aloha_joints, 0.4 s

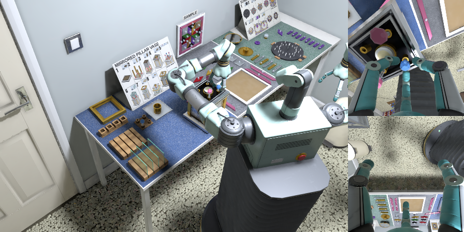R joints 120 88 -94 122 -132 144 70, 304 -452 254, 0 0 -100, 0 100 0, 142, tips 0 -82 147, 71 41 147, -71 41 147. L joints 91 27 -75 102 -136 133 -30, 483 105 214, 2 1 -100, 55 -84 0, 32, tips 0 24 147, 21 -12 146, -21 -12 146. Torso joints 314. Base. Camera -705 610 1329, 67 -15 -73, -21 -98 1
[1.583, 0.473, -1.305, 1.784, -2.382, 2.319, -0.529, 0.22, 0.000, 0.024, 0.147, 0.021, -0.012, 0.146, -0.021, -0.012, 0.146, 2.087, 1.539, -1.636, 2.134, -2.306, 2.520, 1.214, 1.00, 0.000, -0.082, 0.147, 0.071, 0.041, 0.147, -0.071, 0.041, 0.147, 0.314, 0.000, 0.000, 0.000]

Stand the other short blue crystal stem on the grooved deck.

[1.623, 0.471, -1.304, 1.767, -2.361, 2.340, -0.547, 0.24, 0.000, 0.025, 0.146, 0.021, -0.012, 0.146, -0.022, -0.012, 0.146, 2.087, 1.539, -1.636, 2.134, -2.307, 2.520, 1.214, 1.00, 0.000, -0.082, 0.147, 0.071, 0.041, 0.147, -0.071, 0.041, 0.147, 0.314, 0.000, 0.000, 0.000]
